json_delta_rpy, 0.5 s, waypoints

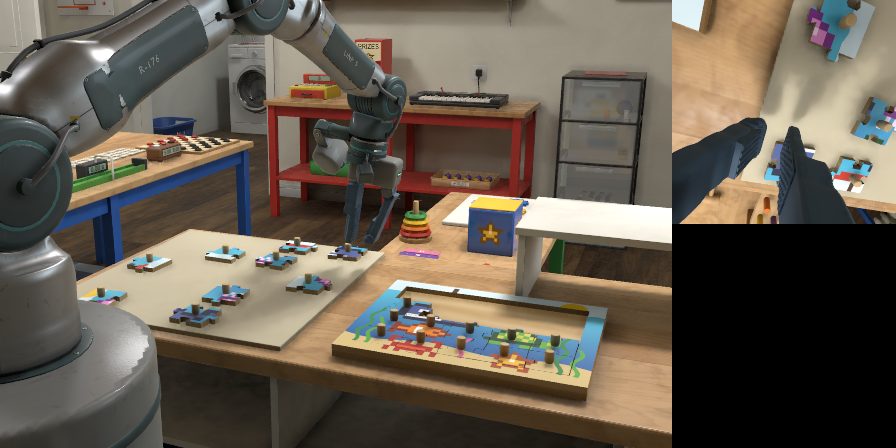R 735 -16 64, -3 15 -99, -17 97 15, 19. Base. Camera -434 -660 461, 83 49 -27, 50 -86 0

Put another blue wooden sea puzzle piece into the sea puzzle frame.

{"arm": {"position": {"x": 44.5, "y": 47.7, "z": -11.9}, "rotation": {"roll": -0.2, "pitch": -0.4, "yaw": 0.5}}, "base": {"forward": 0.2, "left": 0.2, "turn_left": 0.0}}
